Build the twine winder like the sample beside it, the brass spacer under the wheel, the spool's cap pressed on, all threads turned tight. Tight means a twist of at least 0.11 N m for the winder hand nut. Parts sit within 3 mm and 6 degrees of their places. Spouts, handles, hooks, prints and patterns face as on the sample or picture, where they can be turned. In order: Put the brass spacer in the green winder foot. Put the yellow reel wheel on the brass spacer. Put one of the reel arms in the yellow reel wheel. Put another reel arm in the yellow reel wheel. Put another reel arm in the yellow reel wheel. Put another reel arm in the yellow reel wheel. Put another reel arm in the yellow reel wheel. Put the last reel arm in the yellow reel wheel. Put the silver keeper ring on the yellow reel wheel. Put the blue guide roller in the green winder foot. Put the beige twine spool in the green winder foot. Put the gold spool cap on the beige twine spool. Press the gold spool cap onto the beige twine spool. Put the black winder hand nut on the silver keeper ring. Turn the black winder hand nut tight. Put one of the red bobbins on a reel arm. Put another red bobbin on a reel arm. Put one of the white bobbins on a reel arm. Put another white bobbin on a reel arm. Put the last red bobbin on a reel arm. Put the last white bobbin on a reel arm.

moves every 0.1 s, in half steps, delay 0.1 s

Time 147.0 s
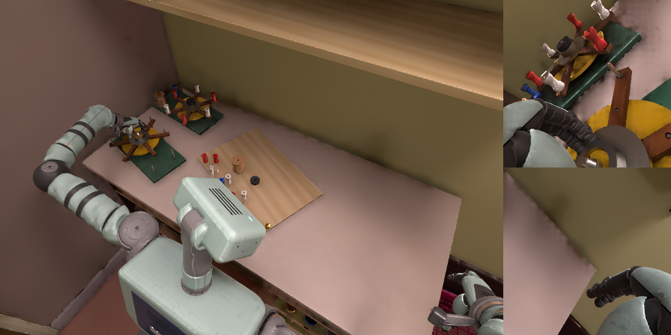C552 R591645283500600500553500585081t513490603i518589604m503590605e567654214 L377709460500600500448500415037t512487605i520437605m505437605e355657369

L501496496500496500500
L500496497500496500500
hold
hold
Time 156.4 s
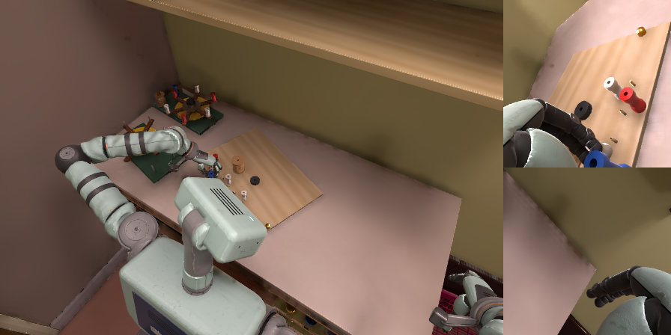C552 R592645283500600500553500585081t513490603i518589604m503590605e567654214 L456705407501600500400501494016t513475604i520446605m505446605e366655382

L393478530499478502500
L392478531499476502500e456512429
L393478530499476502500e462516434
L393478530499476502500e471512438
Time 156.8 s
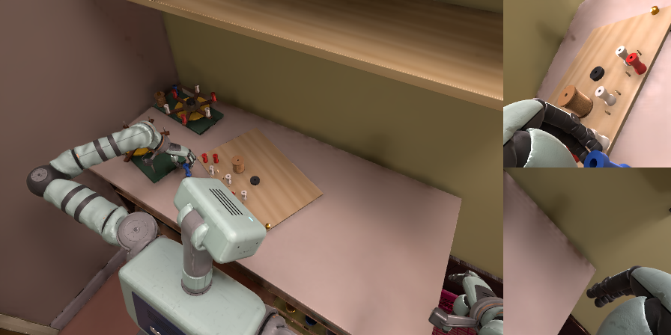C552 R591645283500600500553500585081t513490603i518589604m503590605e567654214 L432701413501600500403501476016t513475604i520446605m505446605e354657365

L393478530502476501500e479508444
L396480529502478501500e484508455
L408482526499480502500t500492497i500504499m500505498e490504467
L424484521499484502500e494502478
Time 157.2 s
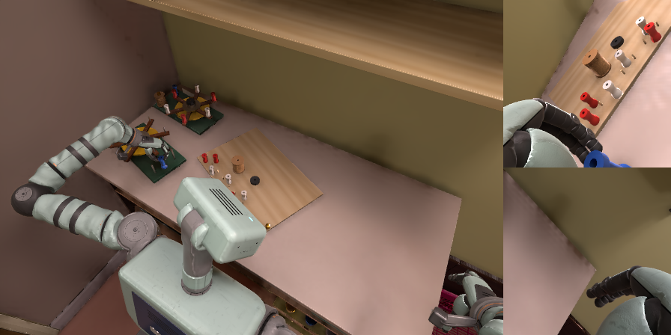C552 R591645283500600500553500585081t513490603i518589604m503590605e567654214 L409697419501600500408501460016t513475604i520447605m505446605e348659351

L446490515500488503500
L467496510502492501500
L484498505
hold
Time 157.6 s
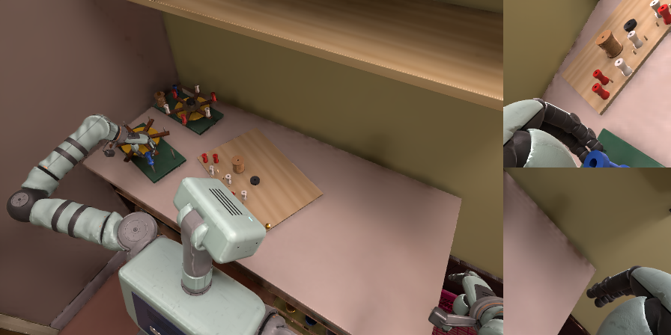C552 R591645283500600500553500585081t513490603i518589604m503590605e567654214 L399696422501600500412501453016t513475604i520447605m506446604e347660347

hold
L500496497
L500498497
L498504496503500500500
L499510494505500496500
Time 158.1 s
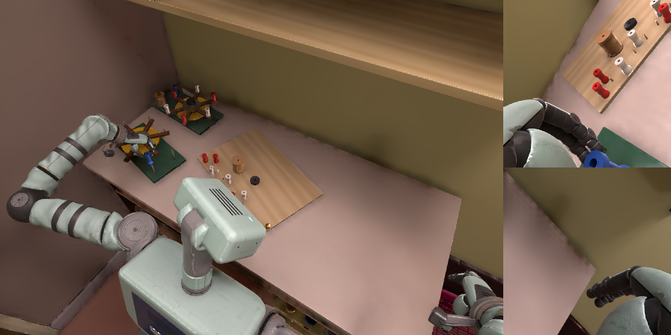C552 R591645283500600500553500585081t513490603i518589604m503590605e567654214 L398696422501600501412501453016t513475604i520447605m506446605e347660347

L499512494
L497514498
L498522499
L501530498
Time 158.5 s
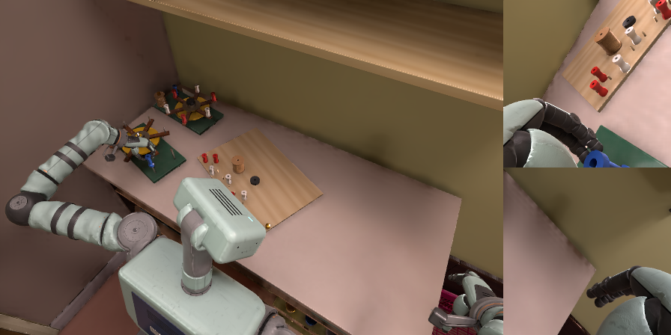C552 R591645283500600500553500585081t513490603i518589604m503590605e567654214 L398700422502600503412503452016t513475604i520447605m506446604e347661345

L500536497
L498540499
L498532499
L498520499
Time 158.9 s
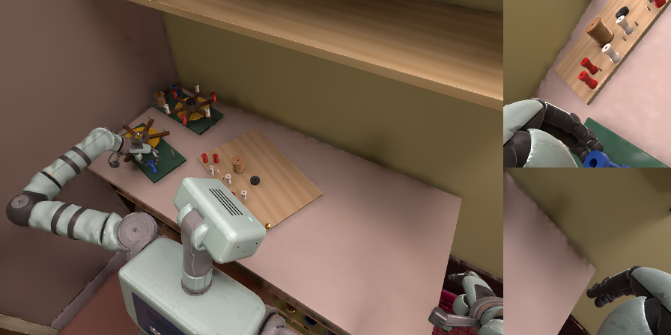C552 R591645283500600500553500585081t513490603i518589604m503590605e567654214 L398708422502600503412503453016t513475603i520447605m506446604e346662345

L500508497
hold
hold
L498498499
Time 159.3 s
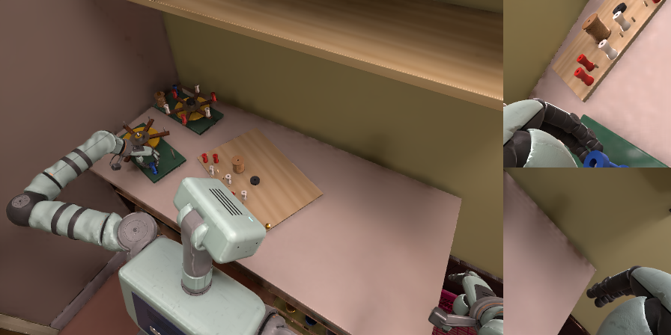C552 R591645283500600500553500585081t513490603i518589604m503590605e567654214 L398711422502600503412503453016t512475603i520447605m506446604e346662345

hold
Lt501496499i500502500m500503499
Lt500499500i500500501m500500501
Lt500501500i500499500m500499500
Lt500501500i500498500m500498500
Lt500502500i500497500m500498500
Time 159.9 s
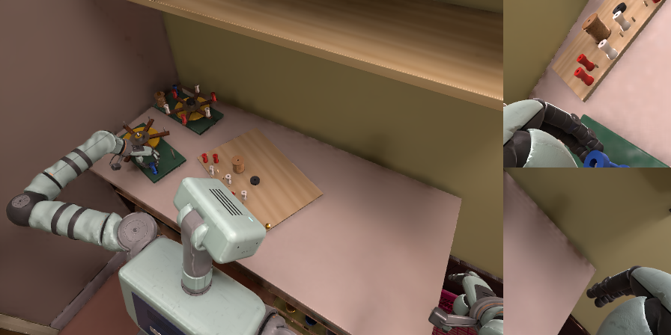C552 R591645283500600500553500585081t513490603i518589604m503590605e567654214 L398711422502600503412503453018t512476604i521446605m506445605e346662345

Lt500503500i500497500m500497500
Lt500509500i500491500m500491500
Lt500514500i500486500m500486500
Lt500517500i500482500m500483500
